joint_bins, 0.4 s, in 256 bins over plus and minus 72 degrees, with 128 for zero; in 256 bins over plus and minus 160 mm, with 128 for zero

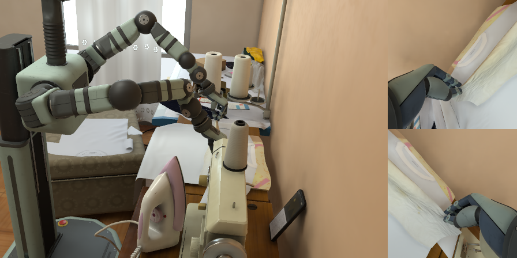R joints 110 13 68 77 61 12 -25, 625 -67 109, 1 1 -100, 100 -3 1, 0, tips 12 33 105, 21 43 105, 5 44 105, -8 36 47. L joints 133 19 18 91 18 -4 -20, 624 231 110, 1 0 -100, -100 3 -1, 0, tips 13 -30 105, 20 -40 105, 4 -40 105, -9 -36 47. Torso joints 623. Camera 608 -1264 811, -5 89 -45, 99 9 6

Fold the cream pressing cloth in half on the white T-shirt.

130 121 128 112 128 120 120 1 128 128 128 128 128 128 128 128 128 128 128 128 127 126 128 115 128 117 126 2 128 128 128 128 128 128 128 128 128 128 128 128 128
